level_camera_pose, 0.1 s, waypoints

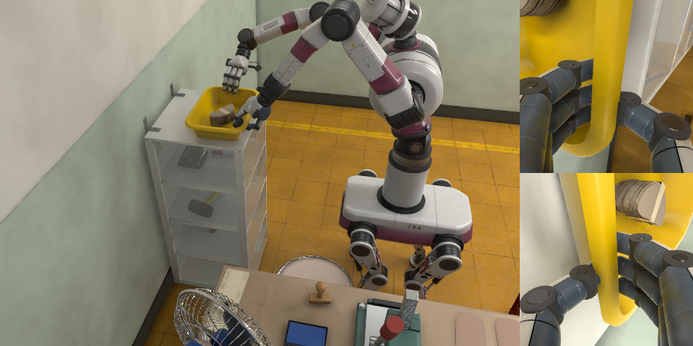R -133 933 1697, -30 60 -74, -14 -79 -59, 0, tips 0 -5 143, 23 9 146, 0 12 146, -23 14 146. L -75 944 1439, -51 84 20, 82 54 -18, 0, tips 0 4 142, 23 -11 146, 0 -11 144, -23 -15 145. Camera 1882, -1 63 78, 100 2 0
R467733674470560426486421441000t500500500i500500500m500500500r500500500 L481736610449584520582554482000t500500500i500500500m500500500r500500500

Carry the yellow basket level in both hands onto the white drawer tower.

R467734674470560426486420441000t500522487i500482490m500483492r500485493 L481737609449583520581555480000t500480488i500519491m500512495r500512495
